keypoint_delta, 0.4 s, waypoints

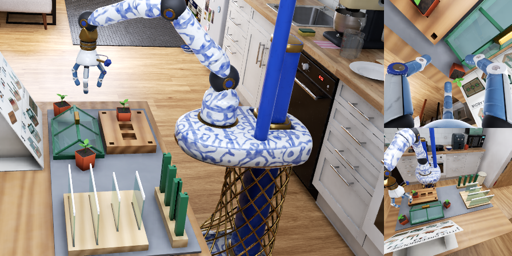R -301 842 1871, 1 100 0, -84 1 -54, 75, tips 0 -45 147, 40 23 146, -39 23 146. Base. Camera 1873, 5 46 88, 99 -12 0

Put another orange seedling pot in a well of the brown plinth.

R416525510512500435484500565t500500500i500500500m500500500 B500500500
